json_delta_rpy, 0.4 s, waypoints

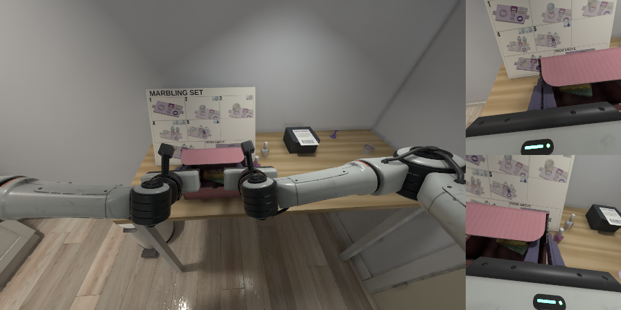R 532 -68 96, 84 -1 -54, -2 -100 -1, 17. L 532 125 97, 84 0 -55, 1 -100 1, 2. Base. Head -4 42. Camera 153 -6 488, 74 -5 -67, -7 -100 0

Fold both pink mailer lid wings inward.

{"right": {"position": {"x": -32.2, "y": -9.2, "z": 8.2}, "rotation": {"roll": -0.3, "pitch": 1.4, "yaw": 7.8}}, "left": {"position": {"x": 0.4, "y": 0.1, "z": -0.7}, "rotation": {"roll": -0.1, "pitch": 0.0, "yaw": 0.1}, "grip": 0.00}, "head": {"pan": -0.2, "tilt": 0.0}}
